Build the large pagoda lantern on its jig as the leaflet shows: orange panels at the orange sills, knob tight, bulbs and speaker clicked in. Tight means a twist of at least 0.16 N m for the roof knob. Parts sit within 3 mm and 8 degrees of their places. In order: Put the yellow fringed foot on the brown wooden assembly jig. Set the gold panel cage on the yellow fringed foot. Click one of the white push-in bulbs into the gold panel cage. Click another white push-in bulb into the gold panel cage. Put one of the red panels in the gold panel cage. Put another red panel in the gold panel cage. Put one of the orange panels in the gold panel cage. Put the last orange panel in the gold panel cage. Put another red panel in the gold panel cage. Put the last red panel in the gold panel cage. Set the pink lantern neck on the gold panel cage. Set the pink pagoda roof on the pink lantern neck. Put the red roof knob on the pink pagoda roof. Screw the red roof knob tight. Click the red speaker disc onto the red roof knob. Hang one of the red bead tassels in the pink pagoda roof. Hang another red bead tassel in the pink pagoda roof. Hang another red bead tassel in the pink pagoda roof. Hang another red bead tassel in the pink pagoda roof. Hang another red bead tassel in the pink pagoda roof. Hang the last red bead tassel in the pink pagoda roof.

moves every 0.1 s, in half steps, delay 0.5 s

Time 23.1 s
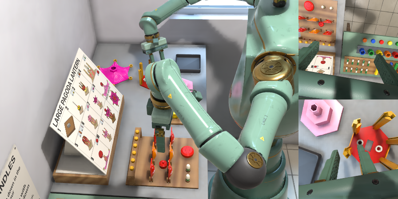C544 R498789599517591463410499457025e551703620 L503711428501600499479499402110e547681377

R500438500
R500416500
R502410497
R503406492
R507406488498502499500
R513410477
R517414465
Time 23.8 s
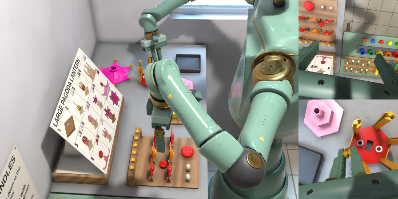C544 R498783599517591463410499457011e553699623 L503711428501600499479499402110e547681377

R522420451
R526426442
R534434428
R541440416e511472506
R546448407e504474501
